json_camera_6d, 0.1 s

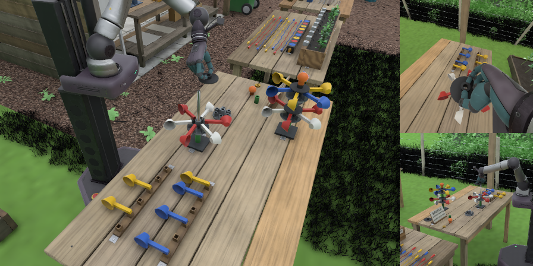R 32 -215 1043, 39 82 41, -50 56 -65, 11, tips 18 28 107, 18 63 108, 7 45 63, -10 42 56, -22 42 51. Base. Camera 827, 2 -75 -66
{"arm": {"position": [0.032, -0.215, 1.043], "rotation": [0.772, -0.047, -0.634, -0.504, 0.564, -0.654], "gripper": 0.011, "thumb": [0.018, 0.028, 0.107], "index": [0.018, 0.063, 0.108], "middle": [0.007, 0.045, 0.063], "ring": [-0.010, 0.042, 0.056], "little": [-0.022, 0.042, 0.051]}, "base": [0.000, 0.000, 0.000]}

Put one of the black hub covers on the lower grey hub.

{"arm": {"position": [0.003, -0.181, 1.007], "rotation": [0.727, 0.000, -0.687, -0.584, 0.528, -0.617], "gripper": 0.000, "thumb": [0.018, 0.032, 0.104], "index": [0.019, 0.057, 0.106], "middle": [0.007, 0.045, 0.063], "ring": [-0.010, 0.041, 0.057], "little": [-0.022, 0.042, 0.051]}, "base": [0.000, 0.000, 0.000]}
